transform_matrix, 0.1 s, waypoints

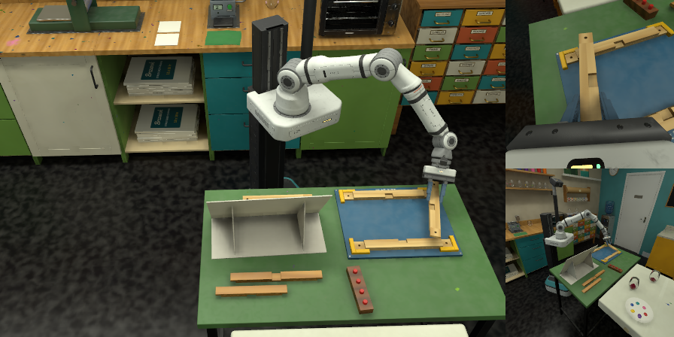R 721 235 81, 50 -45 -74, -67 -74 0, 35. Base. Camera 1497 -961 1470, -63 34 -70, 48 88 -1
matrix: 0.551 -0.669 0.500 0.721 -0.494 -0.744 -0.451 0.235 0.673 0.002 -0.739 0.081; gripper: 0.035
base: 0.000 0.000 0.000

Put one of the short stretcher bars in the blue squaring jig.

matrix: 0.642 -0.493 0.587 0.724 -0.363 -0.870 -0.333 0.244 0.675 0.001 -0.738 0.065; gripper: 0.020
